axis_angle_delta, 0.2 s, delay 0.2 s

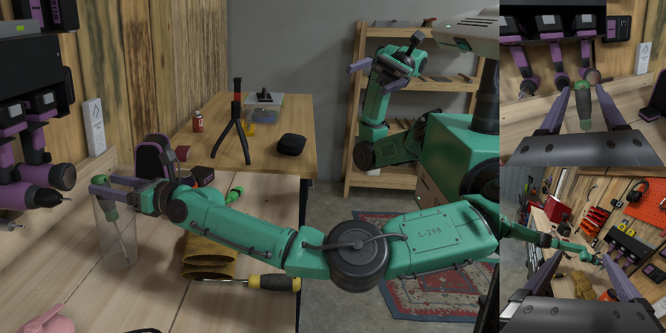R 260 -139 381, 57 82 -7, 77 -50 40, 80. L 789 60 183, 96 -28 0, -28 -96 -2, 50. Camera 405 779 529, 11 -92 -37, -99 -13 1

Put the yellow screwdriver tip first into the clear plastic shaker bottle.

right position: 0.0 0.0 0.0; rotation: -0.53 -0.85 0.00 0.1
left position: -4.2 1.2 2.8; rotation: -0.04 -0.99 0.12 0.2
